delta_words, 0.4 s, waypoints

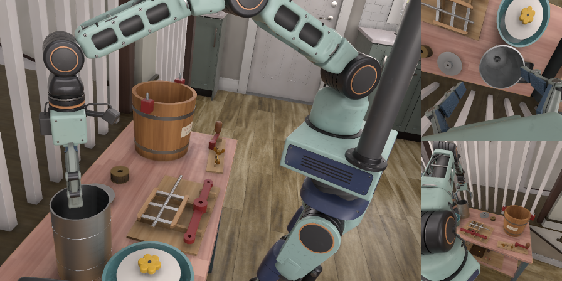R -238 472 620, 0 100 0, 35 0 -94, 138. Base. Camera 685, 5 47 88, 99 -11 0

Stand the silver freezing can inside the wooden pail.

R right 19 up 6 near 24 ccw 3 B500500500
